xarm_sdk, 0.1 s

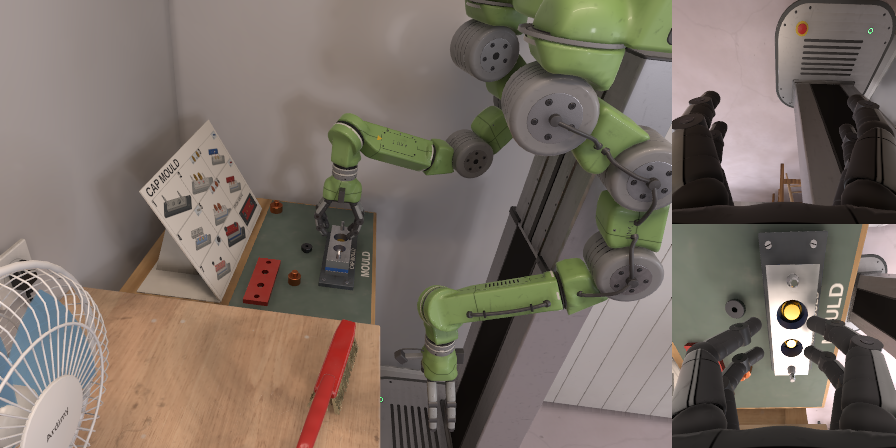R 348 -127 894, 0 1 -100, -100 3 0, 46, tips 18 -30 147, 18 31 147, -18 31 147, -18 -32 147. L 98 190 695, -17 0 -99, 0 -100 0, 126, tips 18 74 147, 18 -74 147, -18 -74 147, -18 74 147. Base. Camera 368 857 1520, -1 -85 -53, -99 -5 10
right.set_servo_cartesian([347.7, -126.7, 893.6, -180.0, 0.5, -92.0])
right.set_gripper_position(309)
right.move_thumb(18.4, -30.3, 147.1)
right.move_index(18.4, 31.5, 146.8)
right.move_middle(-18.4, 30.6, 147.1)
right.move_ring(-18.4, -31.6, 146.9)
left.set_servo_cartesian([97.5, 189.7, 695.4, -179.9, 9.8, 0.0])
left.set_gripper_position(850)
left.move_thumb(18.4, 74.0, 146.6)
left.move_index(18.4, -74.1, 146.5)
left.move_middle(-18.4, -74.1, 146.5)
left.move_ring(-18.4, 74.1, 146.5)
base.move(0.0, 0.0, 0.0)

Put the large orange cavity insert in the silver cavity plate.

right.set_servo_cartesian([389.2, -168.6, 908.7, -179.8, 0.0, -93.5])
right.set_gripper_position(183)
right.move_thumb(18.4, -21.3, 145.1)
right.move_index(18.4, 19.5, 143.8)
right.move_middle(-18.4, 17.6, 144.1)
right.move_ring(-18.4, -19.6, 143.9)
left.set_servo_cartesian([97.3, 189.8, 695.4, -179.9, 9.9, 0.0])
